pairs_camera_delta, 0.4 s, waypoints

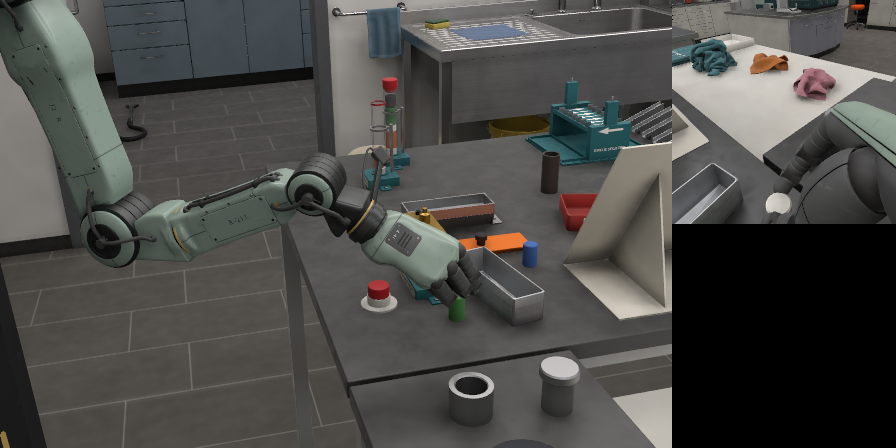R 181 87 1146, 51 54 67, 65 27 -71, 8, tips 19 35 149, 22 73 150, 8 52 83, -14 49 73. Base. Camera 647, -5 -91 -41

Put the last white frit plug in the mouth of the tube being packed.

position x=-32 y=-81 z=+38 rotation rx=-0.2 ry=-0.7 rz=-0.3 grip=-8 thumb thumb_x=+2 thumb_y=+18 thumb_z=-5 index index_x=+3 index_y=-17 index_z=-5 middle middle_x=+0 middle_y=+0 middle_z=-6 ring ring_x=+0 ring_y=+2 ring_z=-4 | base forward=+0 left=+0 turn_left=+0.0
